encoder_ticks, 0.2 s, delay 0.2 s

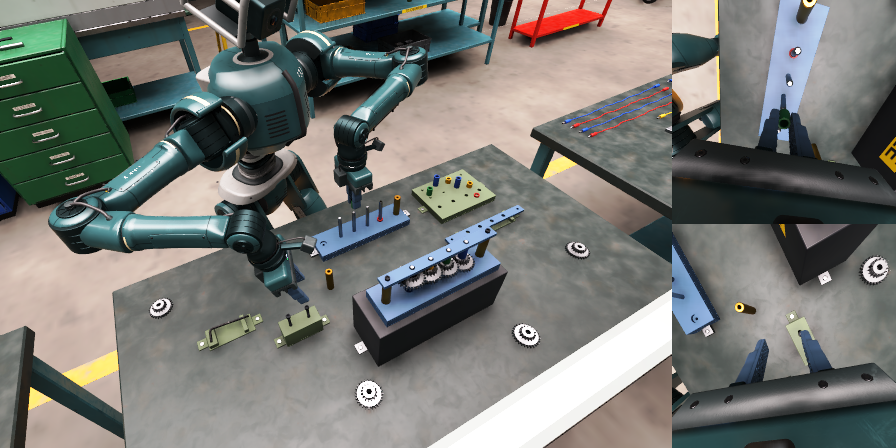R joints 119 90 -120 121 -85 70 -15, 389 -353 129, 24 23 -94, 71 -71 0, 46. L joints 98 3 -95 98 -83 86 -27, 356 -70 136, 0 2 -100, 86 -51 -1, 15. Torso joints 414. Base. Camera 722 -667 779, -41 56 -72, 84 54 -6
3402,3067,683,3420,1075,2846,1878,46,3159,2084,971,3164,1103,3023,1745,15,414,0,0,2048

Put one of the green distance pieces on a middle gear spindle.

3402,3068,683,3420,1075,2846,1878,46,3153,2080,966,3165,1095,3016,1751,0,414,0,0,2048
